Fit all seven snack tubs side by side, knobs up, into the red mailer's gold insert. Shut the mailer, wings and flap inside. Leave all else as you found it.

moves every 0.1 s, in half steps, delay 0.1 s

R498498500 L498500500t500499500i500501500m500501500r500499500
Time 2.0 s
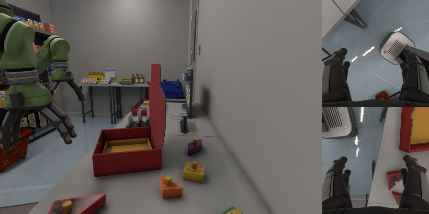C513 R420547356505600507599494513126t518426647i518574647m482574647r482426647e346507371 L385540454506600493430499429126t518574647i518426647m482426647r482574647e312511471

R505504505493492497500t500506500i500494500m500494500r500506500 L502502512504506499500t500494500i500506500m500506500r500494500
R516512511484482493500t500512500i500489500m500489500r500511500 L510510529511516496500t500488500i500512500m500512500r500488500
R533520524473466487500t500511500i500489500m500489500r500511500 L522518551523532494500t500489500i500512500m500512500r500488500
R550524537461452479500t500509499i500489499m500489499r500511499 L532524573535546493500t500491500i500511500m500511500r500489500
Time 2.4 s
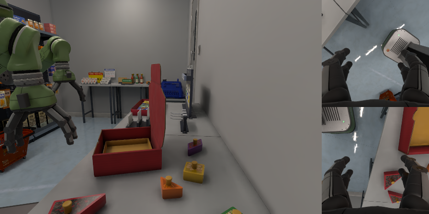C513 R423549358508600501597492523115t518435647i518565647m482565647r482435647e345508372 L386542458507600498425504434115t518565647i518435647m482435647r482565647e312511471

R563522555454442470500t500506500i500489500m500489500r500511500 L539526588542556496500t500494500i500511500m500511500r500489500
R570512568454440464500t500505500i500489500m500489500r500511500 L545522595546560497500t500495500i500511500m500511500r500489500
R570502578458440461500t500506500i500488500m500488500r500512500 L547518597551564500500t500495500i500511500m500511500r500489500
R565492587462442458500t500507500i500489500m500489500r500511500 L549512597553566502500t500493500i500511500m500511500r500489500
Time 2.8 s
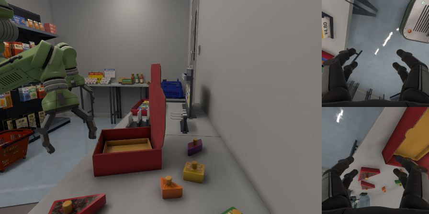C513 R437553369533592478577487563094t518443647i518553647m482553647r482447647e343516377 L396547477514596523406520474093t518557647i518448647m482448647r482552647e315513471

R556484591465444458500t500508500i500489500m500489500r500511500e465526511 L550506594554566506500t500492500i500511500m500511500r500489500e502510502
R549478595467446457500t500508500i500488500m500488500r500512500e465522507 L552500592557566510500t500491500i500512500m500512500r500488500e503504504
R539472598469446455500t500508500i500488500m500488500r500512500e464520501 L554494590559564513500t500491500i500512500m500512500r500488500e505506503
R531466600469446455500t500509500i500488500m500488500r500512500 L555490585560564515500t500491500i500506500m500506500r500494500
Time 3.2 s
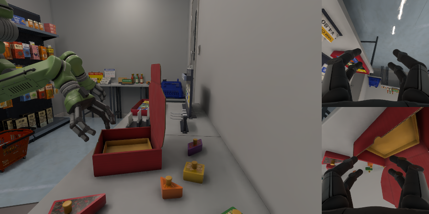C513 R450549388566571477543490590070t518453647i518539647m482539647r482461647e338521380 L407548498525583549405513527070t518547647i518461647m482461647r482539647e316515472

R519462600469448455500t500509500i500488500m500488500r500512500 L556486581562562517500t500492500i500505500m500505500r500495500
R509460600469448453500t500511500i500488500m500488500r500512500 L555482577565558518500t500490500i500504500m500504500r500496500
R496460598466446451500t500512500i500493500m500493500r500507500 L554478571567556520500t500497499i500506499m500506499r500494499
R486456596462444448500t500512500i500494500m500494500r500506500 L553476565567554522500t500488497i500520495m500520495r500480495
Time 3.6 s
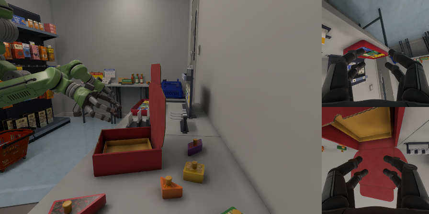C513 R455542407588546490510502599048t518463647i518527647m482527647r482473647e331526379 L418545513539565566422485561055t518538647i518467647m482467647r482533647e317518473

R472458591457446447500t500512500i500496500m500496500r500504500 L550474560570550523500t500496500i500501500m500501500r500499500
R463466584453446448500t500503499i500493498m500493498r500507498 L545470557572548523500t500492499i500508498m500508498r500492498
R455476576450448449500t500511496i500481493m500481493r500519493 L542472551574546523500t500501501i500491502m500491502r500509502
R448486569446450451500t500504500i500499500m500499500r500501500 L537470546573544521500
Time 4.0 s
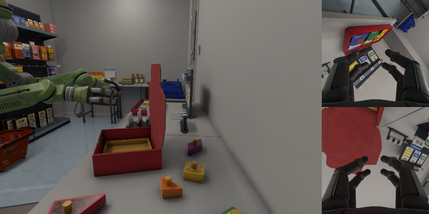C513 R450532429597510522476539589027t518476646i518519646m482519646r482481646e324529376 L430539528558535574457436564036t518529646i518477645m482477645r482523645e318521474

R442498560442450454500t500508499i500492498m500492498r500508498 L530472541575544522500
R439510552440452454500t500497502i500509503m500509503r500491503 L521476537575542522500
R435522545441452456500t500499501 L512482530574542525500i500498500m500498500r500502500
R433530541439452459500 L505482526574540527500
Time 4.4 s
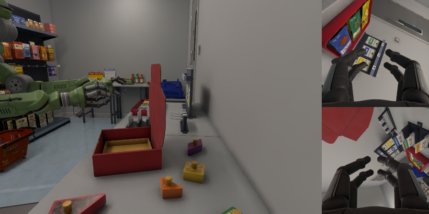C513 R438532442585496553470579554017t518481646i518514645m482514645r482486645e318527372 L437533536576509565486406530045t518530646i518470646m482470646r482530646e316523476

R429540536438450461500i500504501m500504501r500496501 L500486522575538529500
R428546530436450461500 L497490519575536531500
R429550522438448463500 L495492515575532533500
R428548516439446467500 L494492511576528534500
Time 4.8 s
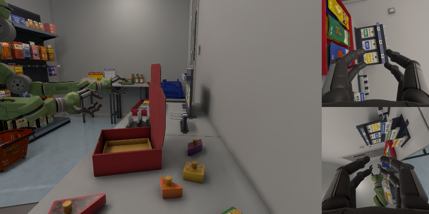C513 R422541450561505579486599505023t518480647i518520646m482520646r482480646e315522372 L438530540590498543509403477046t518531646i518469646m482469646r482531646e314524478

R426544508441444466500 L494492509576526534500
R426538498443440466500 L493492507576526534500
R430530487443440468500 L493492505577526530500
R437522477445440468500 L495492505577526528500
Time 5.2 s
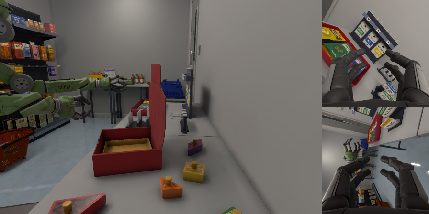C513 R406550452530530591517592464023t518480647i518520646m482520646r482480646e315519373 L437529542597503525521435427046t518531646i518469646m482469646r482531646e314522481

R443514468445438468500 L493494507578526526500
R449504457447436467500 L491492508578526524500
R457494447447436465500 L491492506579526522500
R466486437447438465500 L491492504579526522500
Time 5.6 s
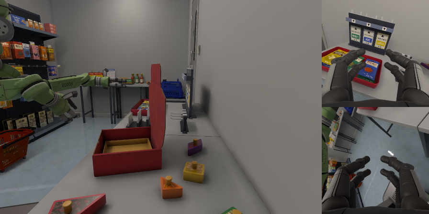C513 R394554445502560580556566449023t518480647i518520646m482520646r482480646e317516375 L436528543599511511512489401046t518531646i518469646m482469646r482531646e316523485

R480474428446440463500 L489490504581528519500
R493464420446442463500 L487492507580530515500
R507456417446444461500 L485490507580532513500
R517450417448450463500 L483492507578532514500
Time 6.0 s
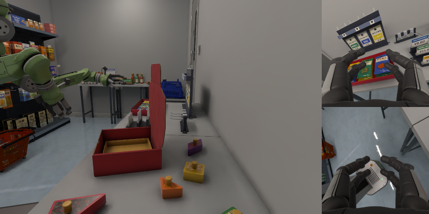C513 R390549429494586551588528462023t518480647i518520646m482520646r482480646e321511375 L434527544598521499490546412046t518531646i518469646m482469646r482531646e319524489

R521452429458460469500 L483490507578534512500
R519460448469472477500 L481490510579536509500
R512474469481484485500 L481490510579538507500
L480492510578538505500
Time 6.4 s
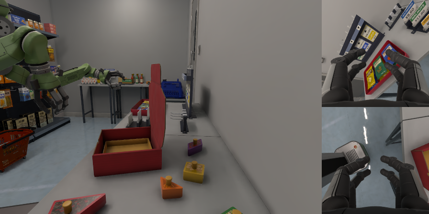C513 R394541417502596527598503481023t518480647i518520646m482520646r482480646e324507376 L431526546595530491470581449046t518531646i518469646m482469646r482531646e322523494

L478492510576540506500
L476490511576542506500
Re518532507 L474490513576542504500
Re518532507 L474490513574544502500
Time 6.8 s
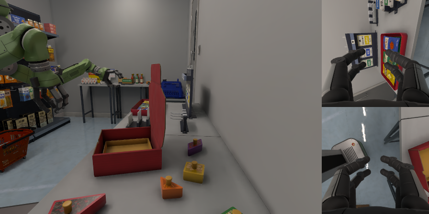C513 R395540415504597524599500484023t518480647i518520646m482520646r482480646e324507376 L426525548589542484460590518046t518531646i518469646m482469646r482531646e324521500

Re518532507 L472490515572546503500
Re518532507 L473490517574548502500
Re518532507 L471488518571550501500
Re518532507 L469488520571550501500
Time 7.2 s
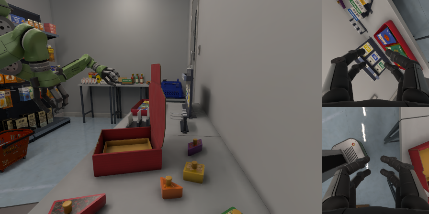C513 R395540415504597524599500484023t518480647i518520646m482520646r482480646e324507376 L420524552582553480475565572046t518531646i518469646m482469646r482531646e326519505

Re518532507 L467488520569552501500
L465486521569554501500
Re518532507 L464486523567554501500
L464486525568556503500
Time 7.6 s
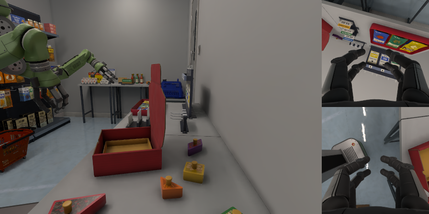C513 R395540415504597524599500484023t518480647i518520646m482520646r482480646e324507376 L413522557574564480509520597046t518531646i518469646m482469646r482531646e328516511

L464484527566556504500
Re518532507 L461484530564558504500
L459484530562560505500
Re518532507 L459482532562562505500
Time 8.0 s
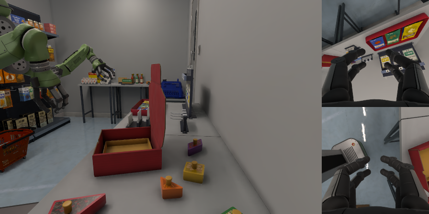C513 R395540415504597524599500484023t518480647i518520646m482520646r482480646e324507376 L405519563565574484548476584046t518531646i518469646m482469646r482531646e329512516

Re518532507 L470484524545546504500
Re518532507 L486492511521522502500
hold
Re518532507 L499498496
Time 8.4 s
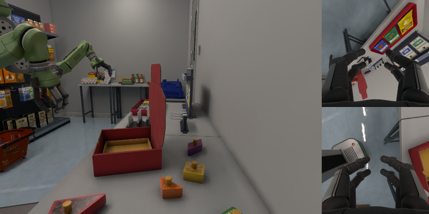C513 R395540415504597524599500484023t518480647i518520646m482520646r482480646e324507376 L400517568559579487569459560046t518531646i518469646m482469646r482531646e330509520

Re518532507
Re518532507
hold
R497498494 L497496494
hold
L497496496502500500500
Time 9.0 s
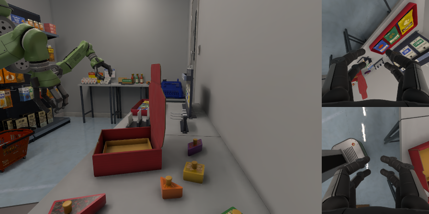C513 R395540415504597524599500484023t518480647i518520646m482520646r482480646e324507376 L400517567559579487569459560046t518531646i518469646m482469646r482531646e330509520

Re518532507
Re518532507
hold
hold
L482490512521524504500
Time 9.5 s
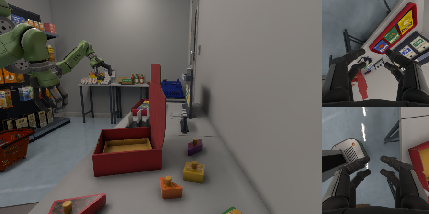C513 R395540415504597524599500484023t518480647i518520646m482520646r482480646e324507376 L400517567559579487568458560046t518531646i518469646m482469646r482531646e330509519

L468484524542544506500
L468482526542544506500
R498500498 L477488517529532505500
L487492507515518503500
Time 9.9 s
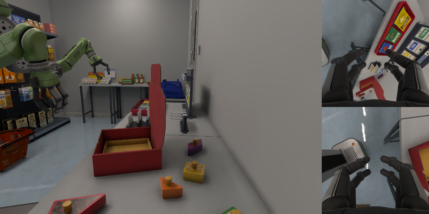C513 R395540415504597524599500484023t518480647i518520646m482520646r482480646e324507376 L395515572554584492582450529046t518531646i518469646m482469646r482531646e330507522

hold
hold
hold
E509500
L498498498 E532498
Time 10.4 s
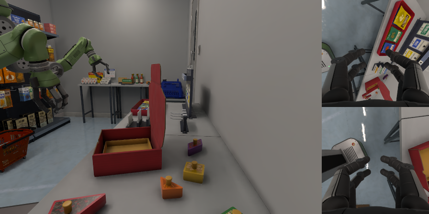C513 R395540415504597524599500484023t518480647i518520646m482520646r482480646e324507376 L394514573552585493584450523046t518531646i518469646m482469646r482531646e330506522

E562497
E583495
E583495
E561497
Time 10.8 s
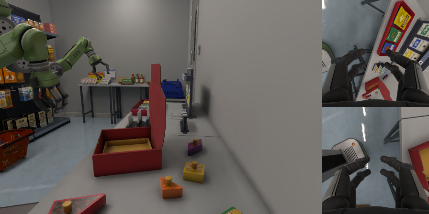C513 R395540415504597524599500484023t518480647i518520646m482520646r482480646e324507376 L394514573552585493584450523046t518531646i518469646m482469646r482531646e330506523

hold
hold
hold
hold
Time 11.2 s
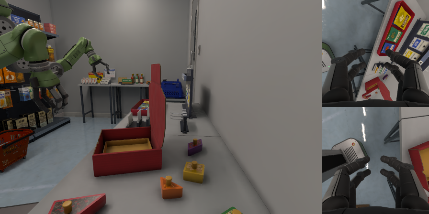C513 R395540415504597524599500484023t518480647i518520646m482520646r482480646e324507376 L394514573552585493584450523046t518531646i518469646m482469646r482531646e330506523

hold
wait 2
B502497500
B505489499
B509480498
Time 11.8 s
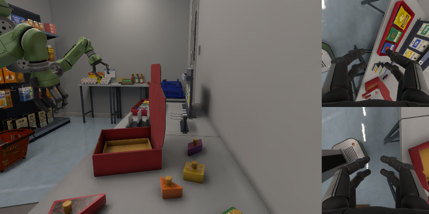C513 R395540415504597524599500484023t518480647i518520646m482520646r482480646e324507376 L394514573553585493584450523046t518531646i518469646m482469646r482531646e331506522

B513470497
B517462496
B520454496
B523448495
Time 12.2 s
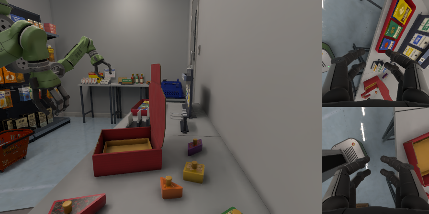C513 R402540404505597524599499483023t518480647i518520646m482520646r482480646e332507366 L402514562553585492584450523046t518531646i518469646m482469646r482531646e339506512

B526443495
B527440494
B528437494
B529436494
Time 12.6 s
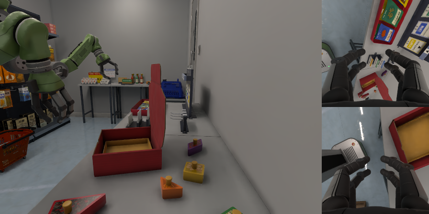C513 R418540382505597524598500481023t518480647i518520646m482520646r482480646e346507345 L420514540552585492584450521046t518531646i518469646m482469646r482531646e356506491

B529436494
B528437494
B527440494
B525445495
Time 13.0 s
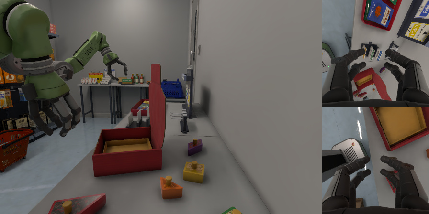C513 R435540356505597524598500480023t518480647i518520646m482520646r482480646e363507321 L440514514552585491585450520046t518531646i518469646m482469646r482531646e375506466

B522450495
B519457496
B516464496
B512473497
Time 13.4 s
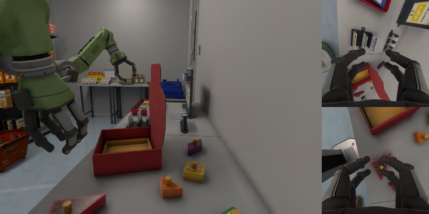C513 R448540335505597524598500478023t518480647i518520646m482520646r482480646e375507301 L456514493552585490585450518046t518531646i518469646m482469646r482531646e389506446

B508482498
B504491500
hold
hold
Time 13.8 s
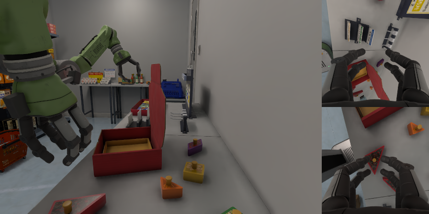C513 R453540326506597524597500478023t518480647i518520646m482520646r482480646e380507293 L462514484552585490585450518046t518531646i518469646m482469646r482531646e395506438

hold
hold
hold
hold
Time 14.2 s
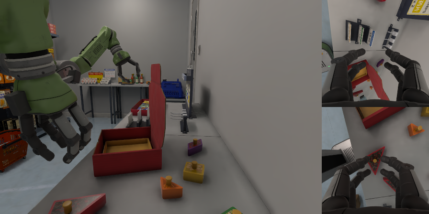C513 R453540328506597523597500478023t518480647i518520646m482520646r482480646e380507293 L461515485552585490585450518046t518531646i518469646m482469646r482531646e395506439

hold
hold
R496514499504490501500
R494530501508480501500e502530500 Le500498500
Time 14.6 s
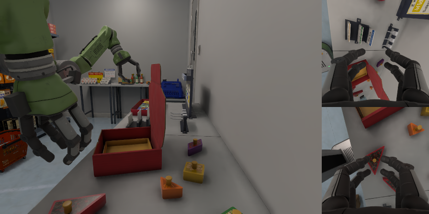C513 R453540327506597523597500478023t518480647i518520646m482520646r482480646e380507293 L461514485552585490585450518046t518531646i518469646m482469646r482531646e395506438

R494546501514468500500
R494556499518458501500
R494560499516452501500
R492562501510454500500
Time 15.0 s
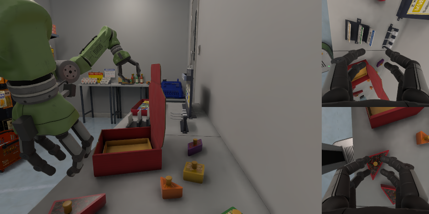C513 R452549328499595532600502499023t518480647i518520646m482520646r482480646e381513293 L461514485552585490585450518046t518531646i518469646m482469646r482531646e395506438

R493552503506462499500
R493540503502474498500 L498498498
R496522499500486498500
R498508498500496498500
